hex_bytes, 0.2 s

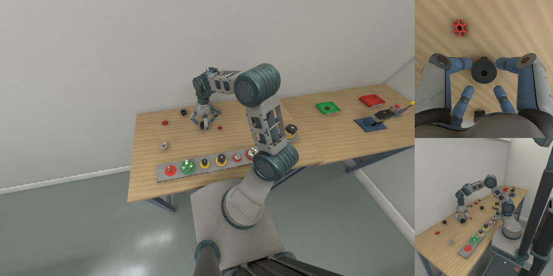R -19 634 544, 0 100 0, -98 0 -18, 67, tips 0 -43 158, 43 0 157, 0 43 157, -43 0 157. Base. Head -12 56. Camera 686, 0 83 56, 100 0 0

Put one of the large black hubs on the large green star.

80A8098A5800800800957800800800800800800800800800800800800800800800800800
